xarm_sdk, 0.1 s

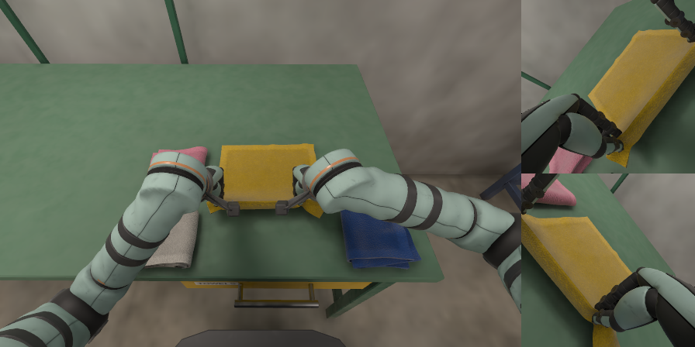R 432 -84 877, -5 -1 -100, 99 13 -5, 0, tips 13 31 105, 18 43 106, 5 42 104. L 428 92 878, -5 0 -100, -99 11 5, 0, tips 12 -30 106, 19 -42 106, 3 -41 106. Base. Head 0 45. Camera 147 0 1343, 60 0 -80, 0 -100 0
right.set_servo_cartesian([431.6, -83.7, 876.6, -177.0, 0.2, 97.3])
right.set_gripper_position(0)
right.move_thumb(13.5, 30.6, 105.4)
right.move_index(18.4, 42.9, 105.8)
right.move_middle(5.4, 42.4, 104.5)
left.set_servo_cartesian([428.4, 92.2, 877.7, 177.3, -0.3, -96.5])
left.set_gripper_position(0)
left.move_thumb(12.0, -30.3, 105.5)
left.move_index(19.0, -42.4, 105.6)
left.move_middle(3.3, -41.4, 106.3)
base.move(0.0, 0.0, 0.0)
head.move(0.0, 44.9)

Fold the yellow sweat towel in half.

right.set_servo_cartesian([434.4, -84.0, 896.2, -172.5, 0.1, 97.3])
right.move_thumb(16.9, 63.4, 88.6)
right.move_index(15.1, 21.1, 94.4)
right.move_middle(4.3, 33.9, 100.2)
left.set_servo_cartesian([430.2, 92.3, 895.2, 172.6, 0.2, -96.5])
left.move_thumb(16.7, -64.0, 88.7)
left.move_index(14.3, -20.1, 93.8)
left.move_middle(4.5, -29.5, 99.3)
base.move(0.0, 0.3, 0.0)
head.move(0.0, 45.1)
